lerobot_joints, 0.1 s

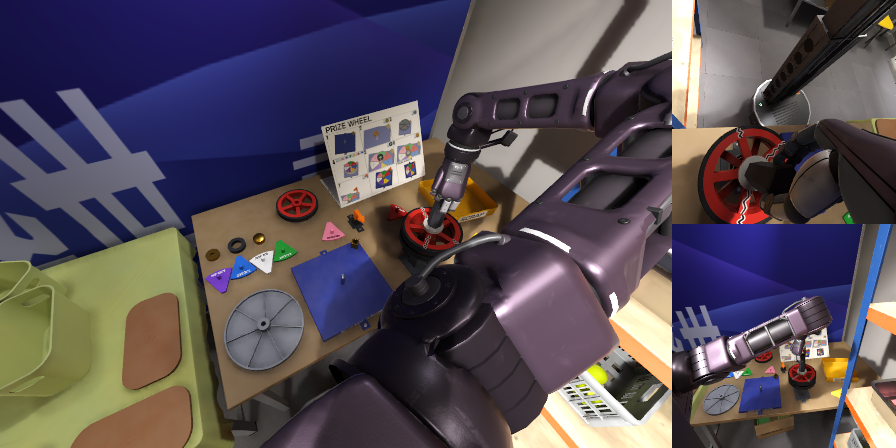R joints 39 119 -69 98 120 -72 -140, 190 -551 285, 18 -37 -91, -38 83 -42, 30, tips 13 17 104, 21 59 105, 5 61 105, -9 36 47, -18 35 43. Torso joints 763. Base. Head -48 50. Camera 99 -61 700, 43 -48 -77, -74 -67 0
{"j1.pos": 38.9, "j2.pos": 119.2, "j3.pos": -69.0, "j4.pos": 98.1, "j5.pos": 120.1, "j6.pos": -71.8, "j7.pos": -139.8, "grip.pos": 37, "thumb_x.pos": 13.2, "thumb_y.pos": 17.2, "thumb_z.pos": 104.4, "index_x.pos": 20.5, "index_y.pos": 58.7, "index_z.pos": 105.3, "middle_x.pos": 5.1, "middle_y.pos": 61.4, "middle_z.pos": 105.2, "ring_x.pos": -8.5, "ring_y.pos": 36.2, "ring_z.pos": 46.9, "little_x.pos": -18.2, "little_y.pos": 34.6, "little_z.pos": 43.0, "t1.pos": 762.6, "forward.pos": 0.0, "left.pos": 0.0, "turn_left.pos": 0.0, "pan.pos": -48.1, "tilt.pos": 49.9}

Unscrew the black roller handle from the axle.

{"j1.pos": 38.7, "j2.pos": 119.2, "j3.pos": -68.7, "j4.pos": 98.5, "j5.pos": 119.7, "j6.pos": -71.4, "j7.pos": -139.0, "grip.pos": 19, "thumb_x.pos": 11.2, "thumb_y.pos": 26.2, "thumb_z.pos": 102.4, "index_x.pos": 19.5, "index_y.pos": 55.7, "index_z.pos": 104.3, "middle_x.pos": 5.1, "middle_y.pos": 56.4, "middle_z.pos": 103.2, "ring_x.pos": -8.6, "ring_y.pos": 36.5, "ring_z.pos": 46.4, "little_x.pos": -17.9, "little_y.pos": 34.6, "little_z.pos": 43.1, "t1.pos": 762.5, "forward.pos": -0.1, "left.pos": 0.0, "turn_left.pos": 0.0, "pan.pos": -48.0, "tilt.pos": 49.9}
